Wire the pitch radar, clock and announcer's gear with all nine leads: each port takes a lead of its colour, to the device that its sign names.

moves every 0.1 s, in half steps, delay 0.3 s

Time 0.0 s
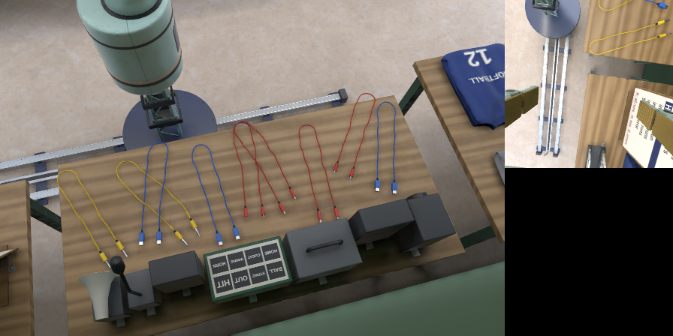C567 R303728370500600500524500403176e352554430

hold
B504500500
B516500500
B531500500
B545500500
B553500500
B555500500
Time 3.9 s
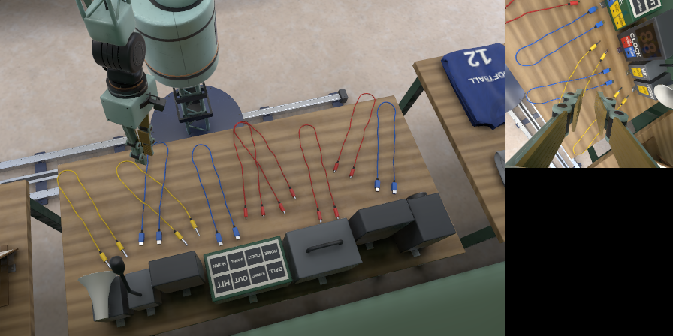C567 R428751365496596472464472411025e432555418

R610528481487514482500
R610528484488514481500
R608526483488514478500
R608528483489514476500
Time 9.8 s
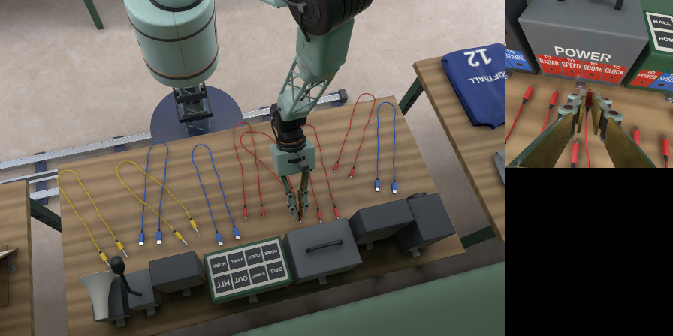C567 R541810341516576437403500476011e533628387

R510498466
R508498477500500500500
R505500483
R502500486
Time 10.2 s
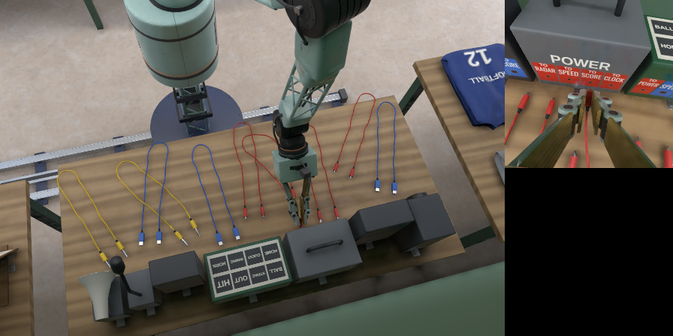C567 R542810334515576437403500476011e530628386

R504500484
R505500483
R506500479
R506500476
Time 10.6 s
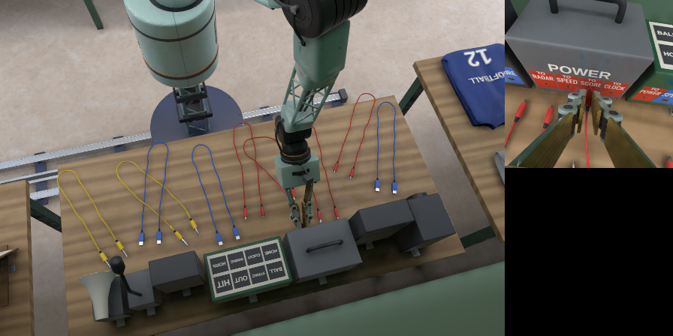C567 R543810331515577438403500476011e529627385

R505500477
hold
hold
R507500487
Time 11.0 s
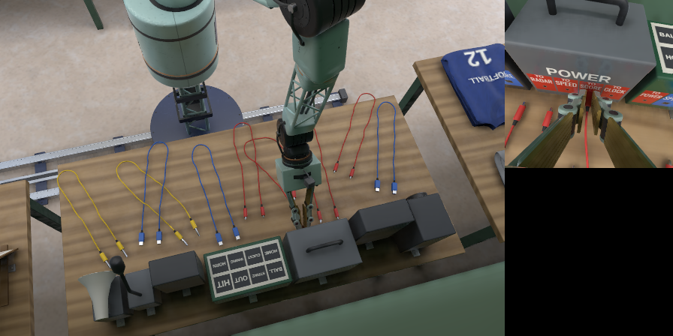C567 R543810329514579440403499476011e528626385

R503500494
R501500496
R501500496
hold
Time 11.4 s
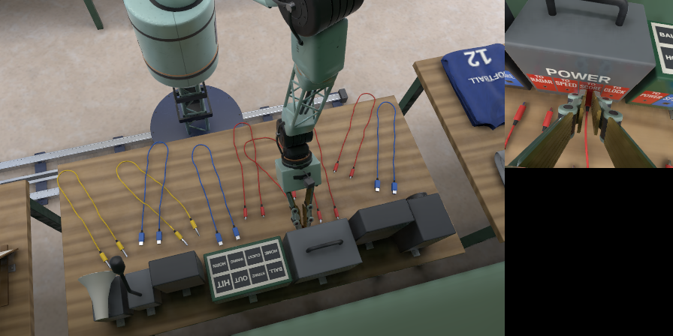C567 R543810329515578440403500476011e528626384

hold
R500500500
R499500504
hold
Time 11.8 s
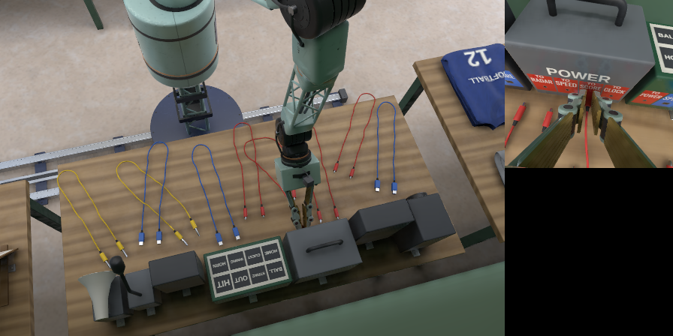C567 R543810329515577438403500476011e528627384

hold
R499500501501500501514
R500500500
hold
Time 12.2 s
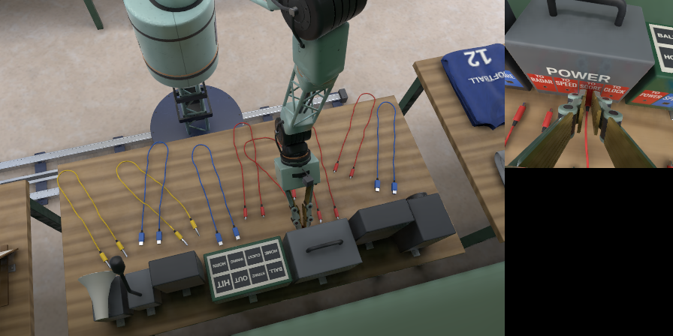C567 R543810329516576437403500476011e529628384

R500498500
R497488506
R491476516
R473466529500502500500
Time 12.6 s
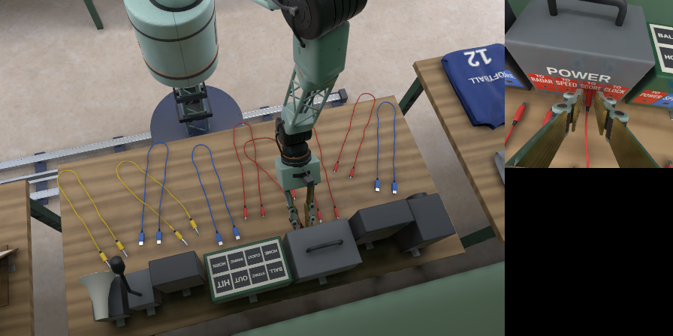C567 R543810329515576437403500476025e529627385

R452464540500504500500
R431474543500506500500
R418488542500508500500
R412502539500510500500
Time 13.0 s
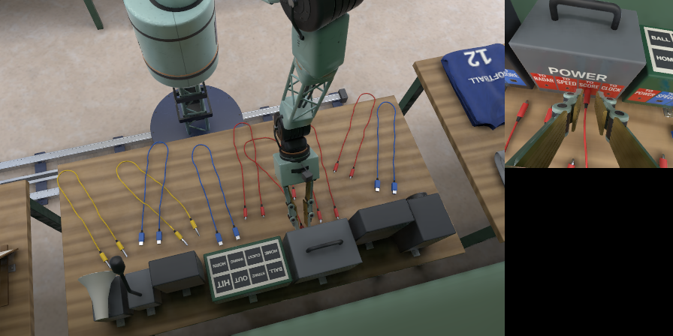C567 R541806333515576437403500476026e528623386

R414508538500510500500
R425518534501508501500
R440524527501506501500
R460524520
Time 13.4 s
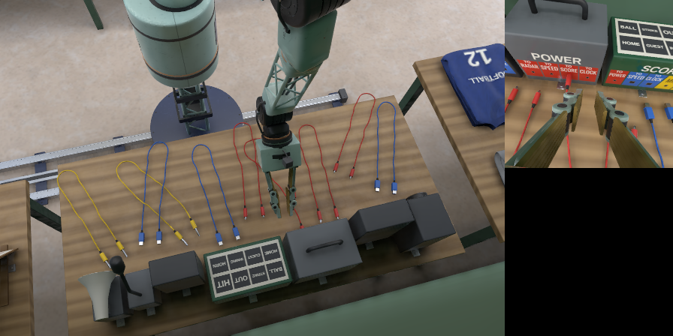C567 R525802341513576437402500481026e522620384

R478518512
R489512506
hold
hold
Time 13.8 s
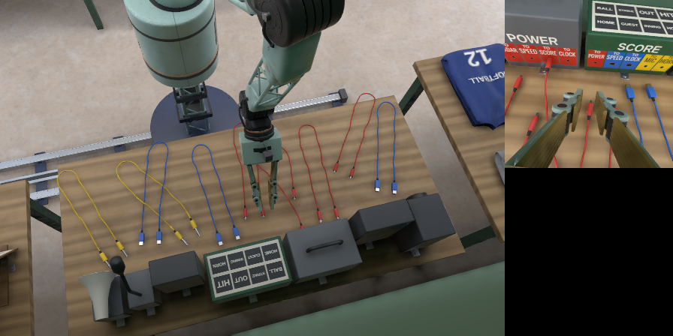C567 R513806347511577437401501485026e518626378

hold
R501514499500502500500
R501530499
R501544499
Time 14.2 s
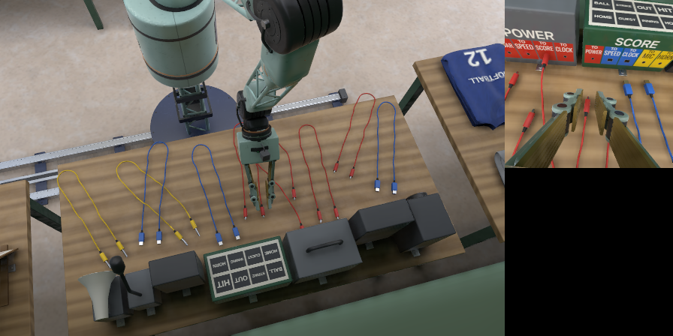C567 R511807348510577437401500485026e518628377

R500544500
R501536501
R500524503
R500512500
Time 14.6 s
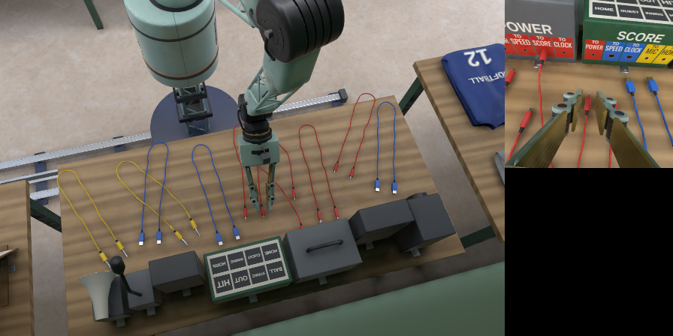C567 R511813348509577437401500486026e519634375

hold
R500502500
R500500500500502500475
R500500500
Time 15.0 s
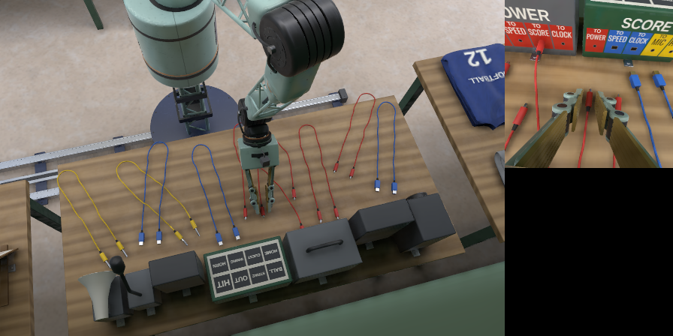C567 R511818348509577436401500486026e521640373

hold
hold
hold
hold
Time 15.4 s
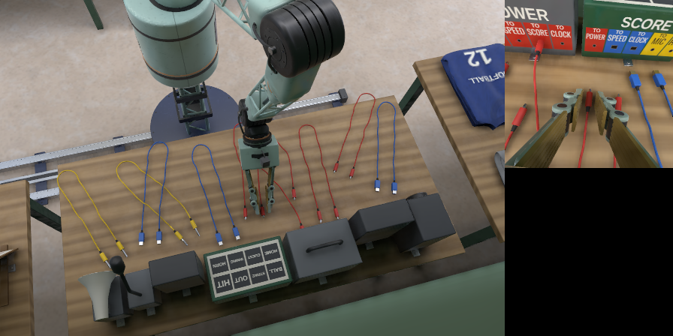C567 R511819348509577436401500487025e521640373

hold
hold
R500486500
R501470499500498500500
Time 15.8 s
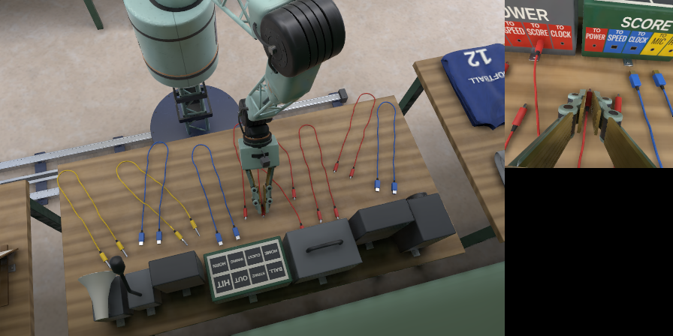C567 R511818348509577436401500487011e521640373

R511448494501496501500
R525438485501494501500
R547452475501492501500
R566476463500490500500
R568502462499490499500
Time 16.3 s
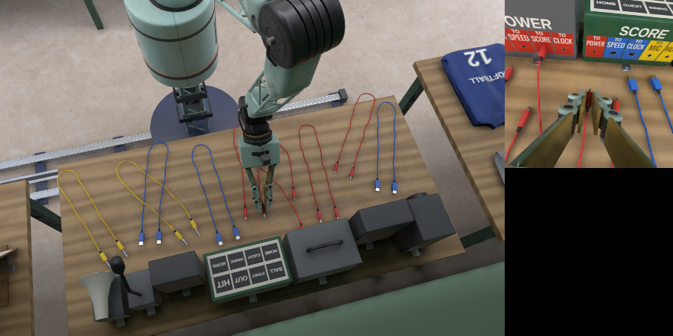C567 R512813347510576436401500485011e520634375

R555514469499490499500
R536518482
R522518488
R508510497
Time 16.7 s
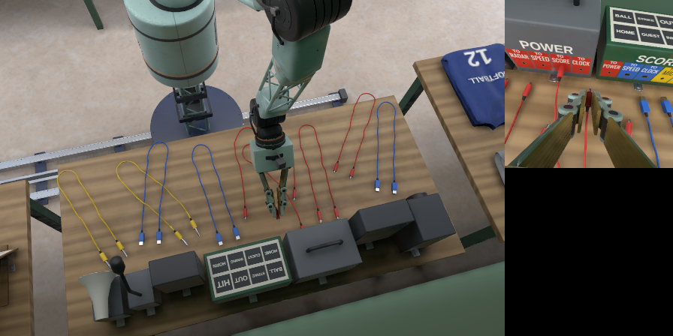C567 R524807341513577437402499480011e522625381

hold
R500500500
hold
R501500496
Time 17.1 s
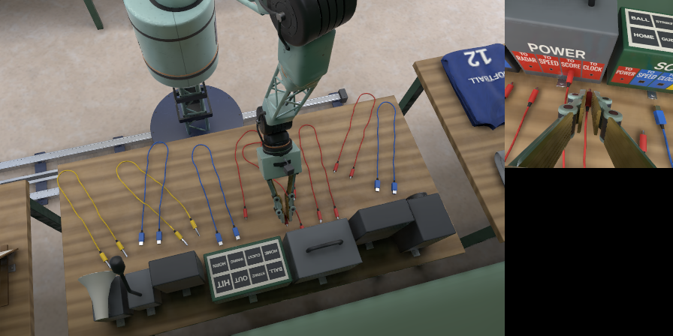C567 R530810338515576437403500477011e524628381

R503500481
R508500464
R510500460
R508498464
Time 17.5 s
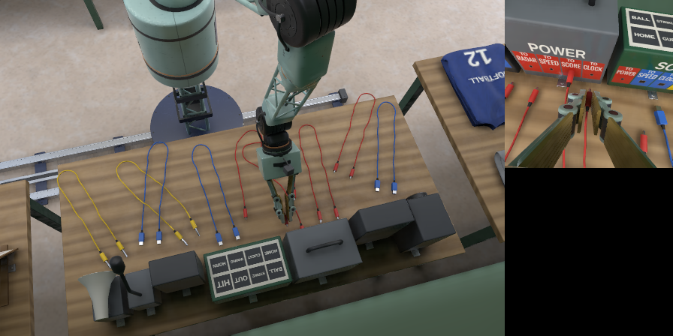C567 R530810338515576437403500476011e523628380

R505498474
R503500481
R504500484
R505500480
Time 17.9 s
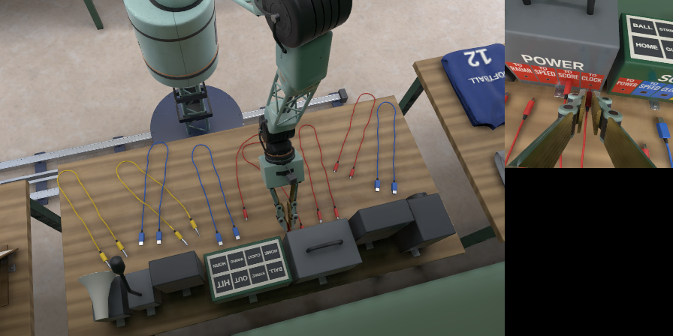C567 R531810330515577438403500477011e521627379

R507500474
R509500470
R509500470
R507500474
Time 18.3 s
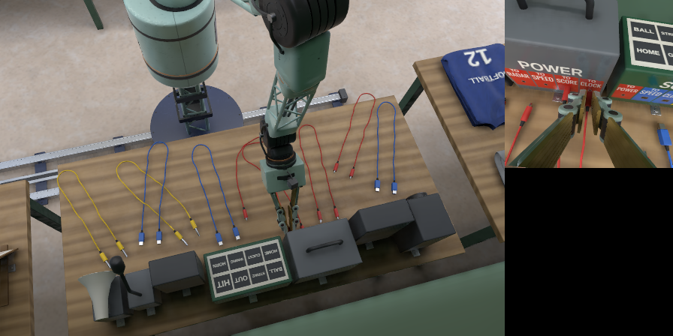C567 R532810328515577438403500476011e520627379

R504498493
R500498503
R499500504
R499500504500500500500
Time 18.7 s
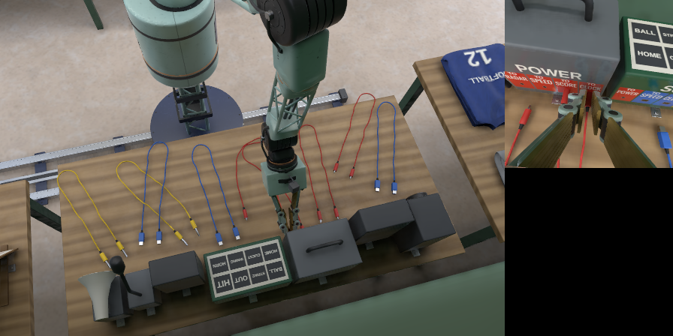C567 R532810326514579440403500476011e519626379

hold
hold
R499500501500500500514
R500500500
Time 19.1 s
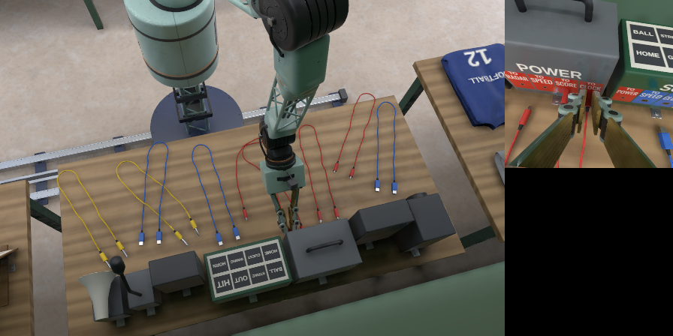C567 R532810326515576437403500476011e520628378

hold
R501496501
R500484511
R504472522
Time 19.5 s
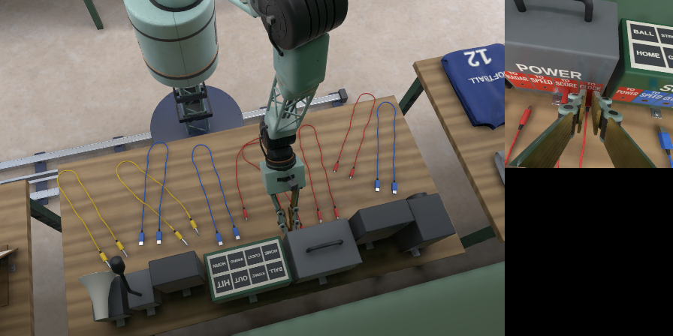C567 R532810326515577437403500476013e520627378

R528464537500502500500
R559464549500506500500
R586478552499508501500
R597496548500510503500
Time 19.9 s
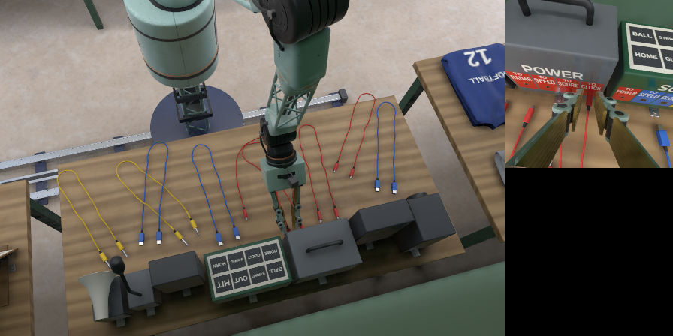C567 R533807329516577438403500476025e520624380

R591514540501508501500
R576520535500506500500
R551522525
R530522517500502500500
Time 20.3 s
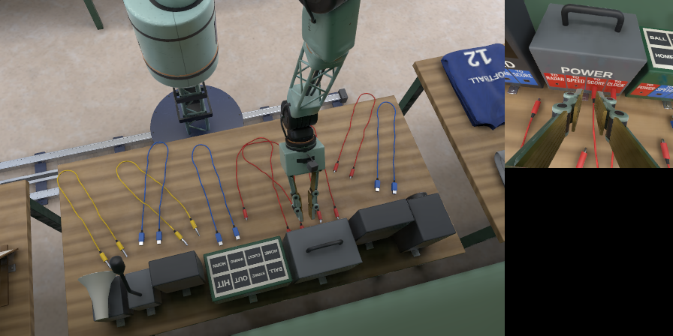C567 R548802338512576437402500481025e535620394

R512512508
hold
hold
hold
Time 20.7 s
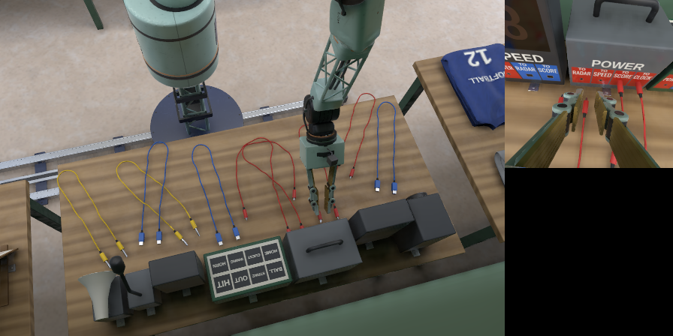C567 R560807344510576436401500485025e547624402

R500516500
R499530499500498500500
R499544499
R499544499
